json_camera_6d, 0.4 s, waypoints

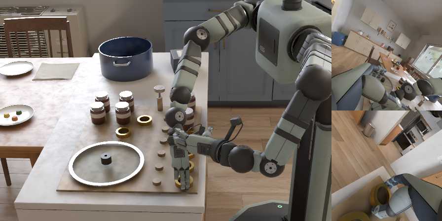R 58 222 1568, 4 87 50, 6 49 -87, 55, tips 13 5 105, 20 73 106, 5 72 105, -8 34 55. L 79 57 1394, -10 -36 93, 99 -9 7, 81, tips 13 10 103, 18 -89 104, 3 -89 105, -11 -90 102. Base. Camera 1792, -5 -87 -49
{"right": {"position": [0.058, 0.222, 1.568], "rotation": [0.997, -0.065, 0.031, 0.059, 0.494, -0.868], "gripper": 0.055, "thumb": [0.013, 0.005, 0.105], "index": [0.020, 0.073, 0.106], "middle": [0.005, 0.072, 0.105], "ring": [-0.008, 0.034, 0.055]}, "left": {"position": [0.079, 0.057, 1.394], "rotation": [-0.055, -0.929, -0.365, 0.994, -0.087, 0.072], "gripper": 0.081, "thumb": [0.013, 0.010, 0.103], "index": [0.018, -0.089, 0.104], "middle": [0.003, -0.089, 0.105], "ring": [-0.011, -0.090, 0.102]}, "base": [0.000, 0.000, 0.000]}

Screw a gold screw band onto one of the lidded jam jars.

{"right": {"position": [0.058, 0.216, 1.564], "rotation": [0.997, -0.065, 0.030, 0.059, 0.494, -0.867], "gripper": 0.055, "thumb": [0.013, 0.004, 0.105], "index": [0.020, 0.071, 0.105], "middle": [0.005, 0.072, 0.105], "ring": [-0.009, 0.034, 0.055]}, "left": {"position": [0.079, 0.057, 1.393], "rotation": [-0.055, -0.930, -0.365, 0.994, -0.087, 0.072], "gripper": 0.081, "thumb": [0.013, 0.010, 0.103], "index": [0.018, -0.089, 0.104], "middle": [0.003, -0.089, 0.105], "ring": [-0.011, -0.090, 0.102]}, "base": [0.000, 0.000, 0.000]}
